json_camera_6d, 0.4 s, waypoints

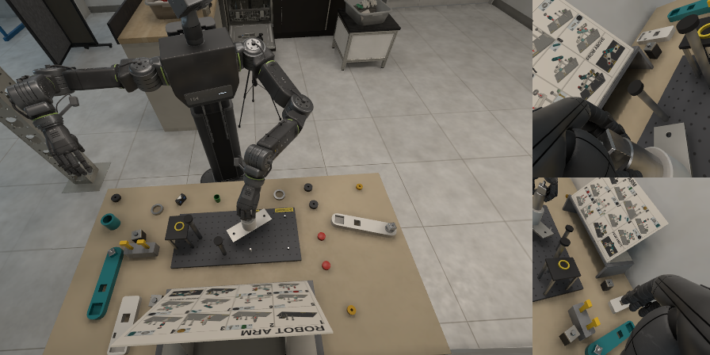R -553 -54 737, 3 58 81, 53 68 -50, 81, tips 13 -10 103, 18 89 104, 3 90 105, -11 90 102, -24 88 86. L -67 112 824, 3 58 81, 40 -75 53, 26, tips 13 -20 104, 18 -59 105, 3 -59 105, -10 -52 102, -23 -54 92. Base. Camera 899, -3 -58 -81
{"right": {"position": [-0.553, -0.054, 0.737], "rotation": [0.844, -0.448, 0.293, 0.535, 0.679, -0.503], "gripper": 0.081, "thumb": [0.013, -0.010, 0.103], "index": [0.018, 0.089, 0.104], "middle": [0.003, 0.090, 0.105], "ring": [-0.011, 0.090, 0.102], "little": [-0.024, 0.088, 0.086]}, "left": {"position": [-0.067, 0.112, 0.824], "rotation": [-0.918, -0.307, 0.252, 0.396, -0.753, 0.526], "gripper": 0.026, "thumb": [0.013, -0.020, 0.104], "index": [0.018, -0.059, 0.105], "middle": [0.003, -0.059, 0.105], "ring": [-0.010, -0.052, 0.102], "little": [-0.023, -0.054, 0.092]}, "base": [0.000, 0.000, 0.000]}

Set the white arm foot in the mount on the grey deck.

{"right": {"position": [-0.553, -0.054, 0.738], "rotation": [0.844, -0.450, 0.291, 0.535, 0.678, -0.504], "gripper": 0.081, "thumb": [0.013, -0.010, 0.103], "index": [0.018, 0.089, 0.104], "middle": [0.003, 0.089, 0.105], "ring": [-0.011, 0.090, 0.102], "little": [-0.024, 0.088, 0.086]}, "left": {"position": [-0.067, 0.111, 0.813], "rotation": [-0.997, -0.044, 0.070, 0.076, -0.811, 0.580], "gripper": 0.011, "thumb": [0.017, -0.054, 0.090], "index": [0.017, -0.037, 0.097], "middle": [0.004, -0.047, 0.101], "ring": [-0.010, -0.052, 0.102], "little": [-0.023, -0.055, 0.092]}, "base": [0.000, 0.000, 0.000]}
